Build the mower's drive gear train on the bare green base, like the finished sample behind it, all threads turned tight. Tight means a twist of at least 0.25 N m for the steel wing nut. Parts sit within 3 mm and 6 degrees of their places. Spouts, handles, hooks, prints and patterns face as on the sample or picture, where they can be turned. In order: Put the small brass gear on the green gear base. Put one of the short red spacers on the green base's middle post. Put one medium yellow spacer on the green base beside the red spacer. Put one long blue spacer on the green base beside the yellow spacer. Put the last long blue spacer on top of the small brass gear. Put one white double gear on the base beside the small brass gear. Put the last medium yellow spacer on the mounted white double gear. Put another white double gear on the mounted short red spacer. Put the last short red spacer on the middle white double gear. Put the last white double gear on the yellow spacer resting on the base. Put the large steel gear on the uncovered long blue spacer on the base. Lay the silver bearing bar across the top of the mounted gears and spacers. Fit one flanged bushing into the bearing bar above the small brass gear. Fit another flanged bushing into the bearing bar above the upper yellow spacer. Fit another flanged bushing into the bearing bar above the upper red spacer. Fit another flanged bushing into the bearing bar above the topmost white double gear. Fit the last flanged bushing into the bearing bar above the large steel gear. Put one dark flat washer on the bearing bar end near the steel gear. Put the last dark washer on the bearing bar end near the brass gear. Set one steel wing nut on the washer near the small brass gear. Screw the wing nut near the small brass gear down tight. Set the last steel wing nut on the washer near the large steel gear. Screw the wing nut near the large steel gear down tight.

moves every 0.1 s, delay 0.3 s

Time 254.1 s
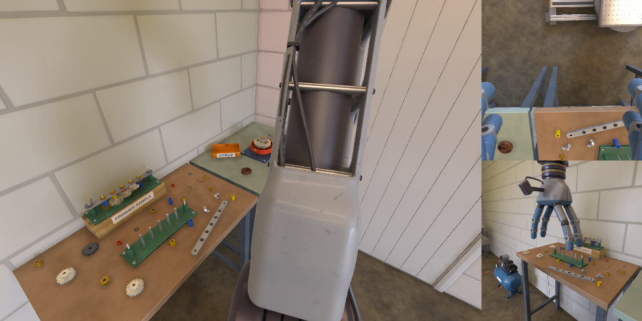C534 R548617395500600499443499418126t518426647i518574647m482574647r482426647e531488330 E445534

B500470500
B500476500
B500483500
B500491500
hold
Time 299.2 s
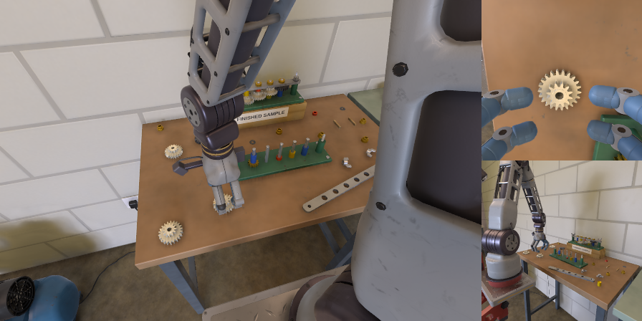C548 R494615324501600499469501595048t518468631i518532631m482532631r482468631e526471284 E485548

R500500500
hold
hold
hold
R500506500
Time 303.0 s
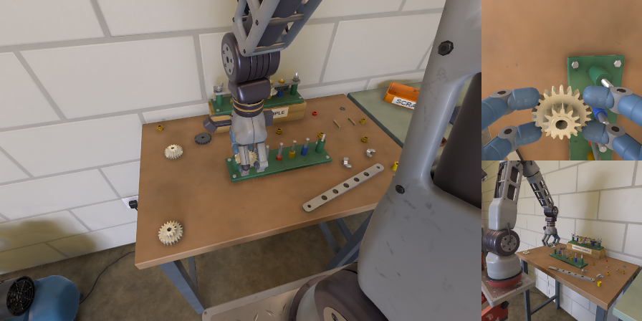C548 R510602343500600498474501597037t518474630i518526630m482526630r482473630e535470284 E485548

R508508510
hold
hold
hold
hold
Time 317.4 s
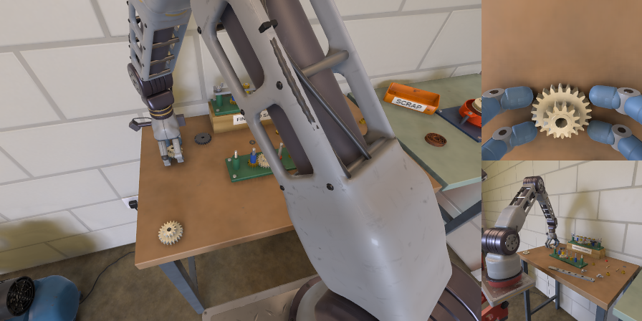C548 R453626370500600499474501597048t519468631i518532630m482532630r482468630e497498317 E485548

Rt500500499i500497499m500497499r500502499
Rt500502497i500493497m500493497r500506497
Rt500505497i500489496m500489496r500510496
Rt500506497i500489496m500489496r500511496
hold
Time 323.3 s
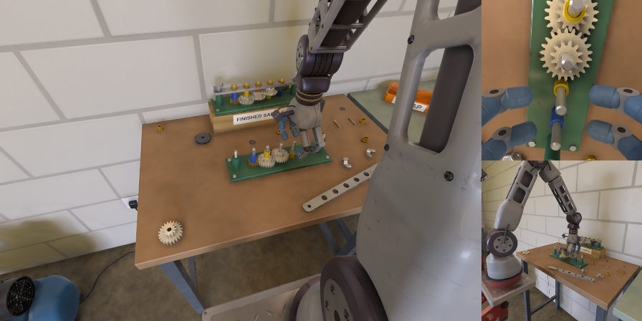C548 R547610365500600499458501591048t519468631i518532631m482532631r482468630e545476303 E485547

R542500553500490499500r500500501
R528502562500489499500
R512505568500488500500
R502507570501488500500
R496515568501488499500
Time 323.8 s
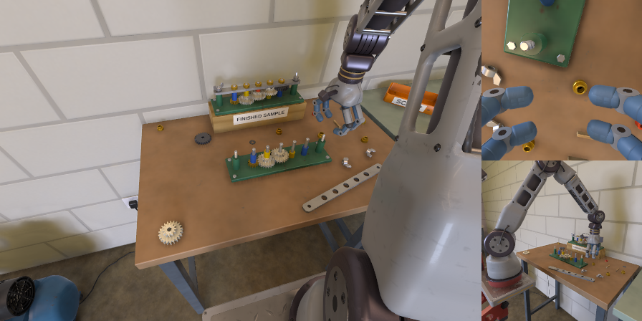C548 R574608386500600499447501585048t519468631i518532631m482532631r482468631e558483314 E485548

R495521561501489499500
R496526541501493500500
R498525519501497500500
R499516505501499500500
hold
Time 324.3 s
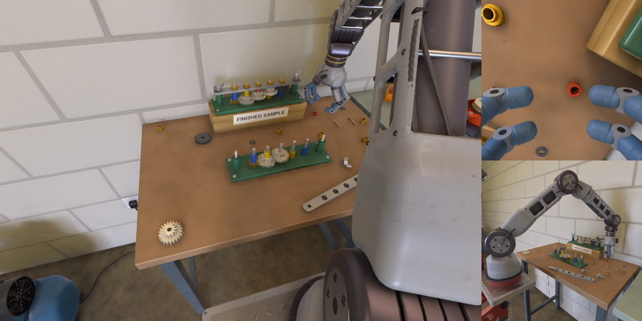C548 R575615419500600498431501572048t519468631i518532631m482532631r482468631e560503337 E485548

R500500500
hold
Rt499501500i500499500m500499500r500502500
R500504500t499505500i500495500m500495500r500505500
R501509501t500508500i500492500m500492500r500508500
R501512501t500510500i500490500m500490500r500510500
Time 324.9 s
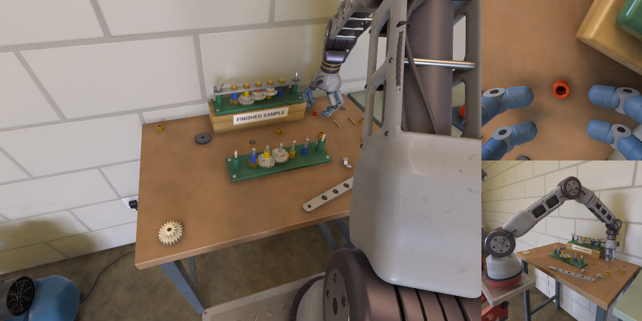C548 R574621422500600499429501571048t519468631i518532631m482532631r482468631e560509343 E485548

R501510501t500511500i500489500m500489500r500511500
R500507500t500509500i500488500m500489500r500512500
Rt500506500i500492500r500508500
Rt500505499i500495499m500494499r500506499
R500501500t500495499m500498499r500502499
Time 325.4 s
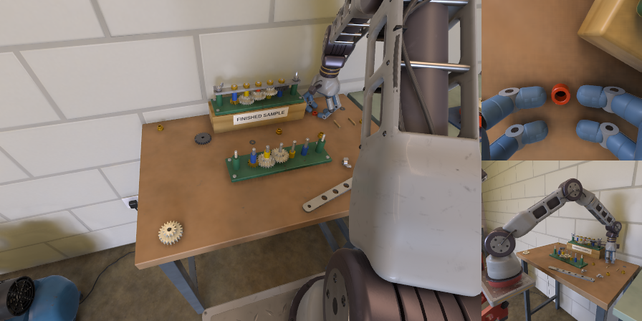C548 R575625422500600499429500571022t518481631i518520631m482519631r482480631e561511344 E485548

Rt500497498i500494497m500495497r500505497
Rt500501497i500491495m500492495r500508495
Rt500507497i500488495m500489495r500511495
hold
Rt500507498i500490496r500506498
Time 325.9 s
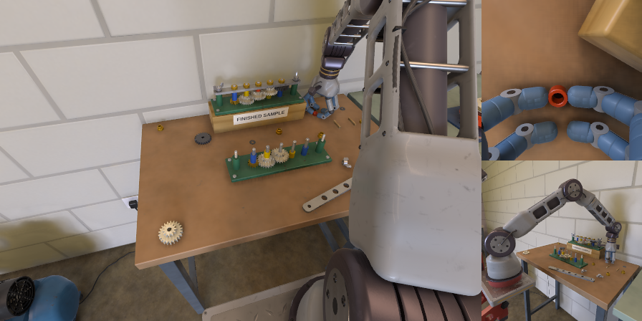C548 R574626422500600499430500571014t518482630i518512629m482511629r482489629e561512344 E485548

Rt500507498m500494498r500506498
Ri500489495
Rt500507497
hold
R500501500t500506498i500491495m500495498r500505498
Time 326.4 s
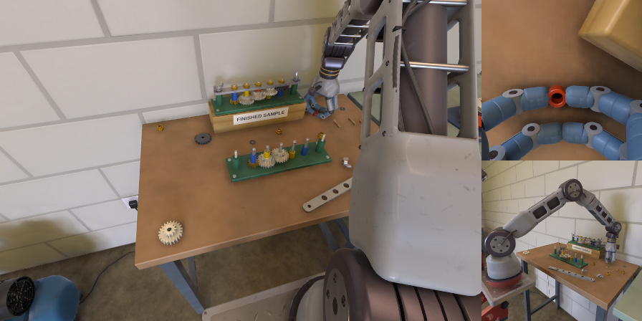C548 R575626422500600499430500571011t518483630i518510630m482506628r482494628e561512344 E485548

Rt500505498m500496498r500504498
Ri500492496
Rt500504498i500493496m500497499r500503499
Rm500498499r500502499
Ri500494497
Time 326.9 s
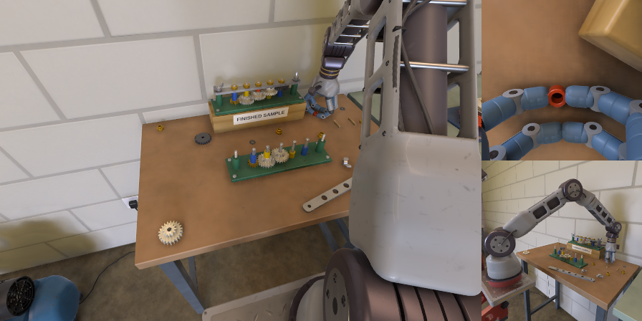C548 R575626422500600499429500571011t518483630i518510631m482506629r482494629e561512344 E485548

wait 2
R500498500
R499489498
R499477493500498499500
R497464478500494500500
R494458463500490500500
R483462451500487500500
R470474447500485500500
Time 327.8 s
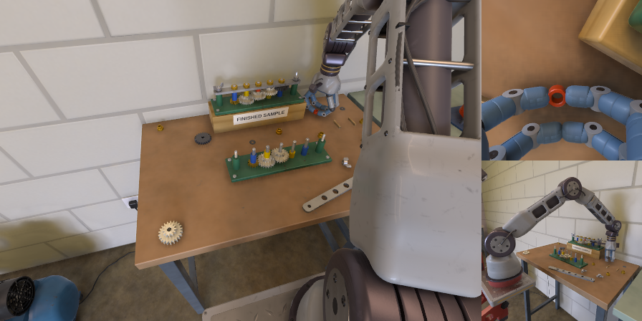C548 R574623422500600499429501571011t518483630i518510631m482506629r482494629e560509342 E485548

R461485446499485500500
R456492447499486500500
R452496449499487500500
R450498450499487500500
R450500452499487500500
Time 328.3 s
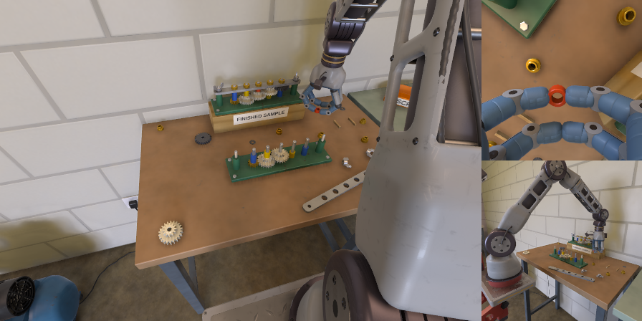C548 R563605398500600500415500553011t518483630i518510631m482506629r482494629e554487321 E485548

R453501454499488501500
R464502464500491501500
R477504477500494501500
R489503489
R496501497499499500500
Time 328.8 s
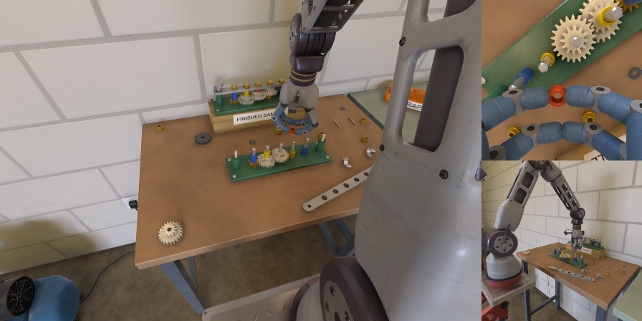C548 R539604372501600500405501531011t518483630i518510631m482506629r482494629e543476303 E485548

hold
hold
R501504500
R501508500500500501500
R500512500
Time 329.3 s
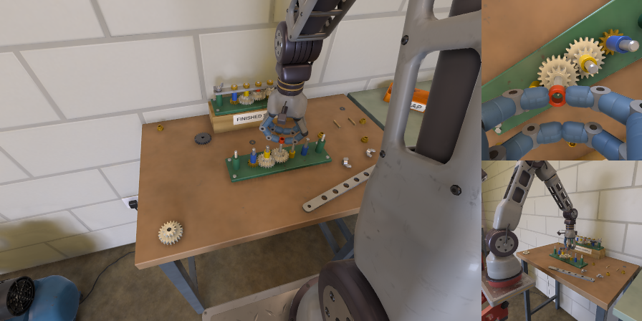C548 R532605365501600499403501526011t518483630i518510631m482506629r482494629e540475300 E485548

R500512500
R500509500
hold
hold
hold
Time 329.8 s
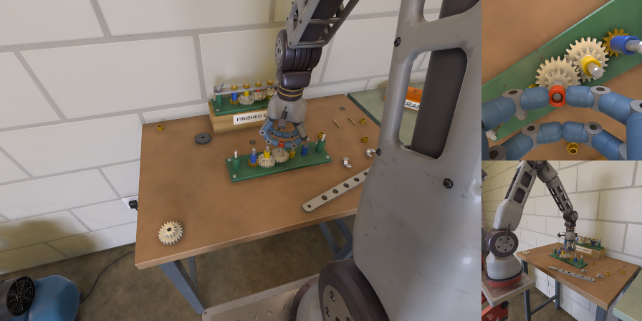C548 R532610365500600499403500526011t518483630i518510631m482506629r482494629e540476303 E485548

R500505500t500502499i500496498m500499499r500501499
R500510500t500501500i500499500m500499500r500501500
R500511500t500499500i500501500m500501500r500499500
R500508500
R500505500t500499500i500501500m500501500r500499500
Rt500499500m500502500r500498500
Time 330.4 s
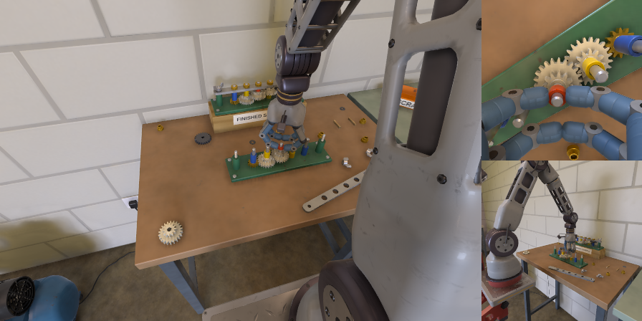C548 R533612365500600499403500526012t518483631i518511631m482507629r482493629e540477305 E485548

Rt500495499i500505499m500505500r500495500
R500498500t500493500i500510499m500512501r500488501
R499489500500501500500t500491501i500512500m500515501r500485501
R496479497500502500500t500491501i500512500m500515501r500485501
R484470486500506500500t500491503i500511500m500514500r500486500
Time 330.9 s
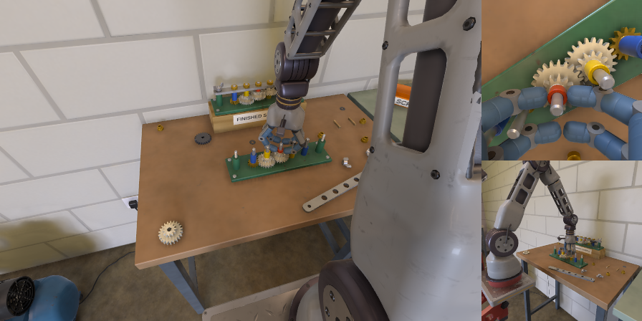C548 R533615365500600499403500526018t518480631i518513631m482509629r482491629e540478307 E485548

R470468474500511500500t500495502i500508500m500509500r500491500
R457478463500516500500t500499500
R451492457500518500500t500501498
R448500454499519500500t500502498r500499500
R447500454499520501500
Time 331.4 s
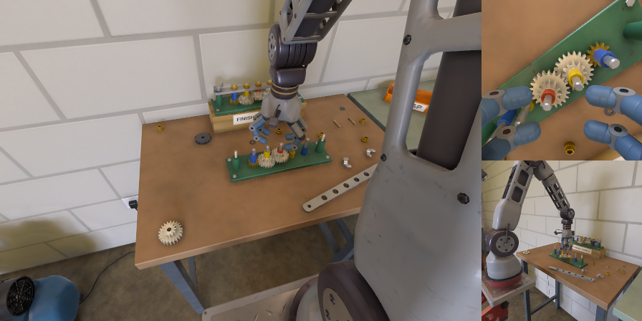C548 R526604360500600500406500534048t518466633i518530631m482530630r482470630e539473295 E485548

R447501454500520501500
R447501453500520501500
R447501454499520501500
R447501454499520501500
R447503454500520501500
